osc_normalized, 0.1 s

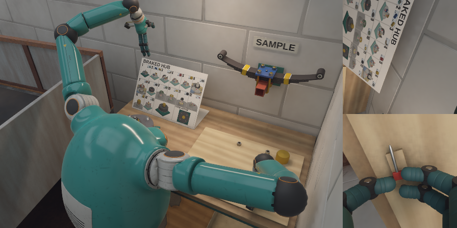R 304 -404 20, 0 0 -100, 100 -2 0, 4, tips 0 -13 129, 12 10 131, -12 6 129. L 517 356 438, 48 10 -87, 76 44 47, 126, tips 0 86 138, 12 -85 140, -12 -86 139. Base. Camera -404 -648 1010, 57 55 -61, 67 -74 -4

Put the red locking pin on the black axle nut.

[0.000, 0.020, 0.029, 0.000, 0.000, 0.000, 1.00, 0.000, 0.000, 0.000, 0.000, 0.000, 0.000, 0.000, 0.000, 0.000, 0.000, 0.000, 0.000, 0.000, 0.000, 0.000, -1.00, 0.000, 0.000, 0.000, 0.000, 0.000, 0.000, 0.000, 0.000, 0.000, 0.000, 0.000, 0.000]
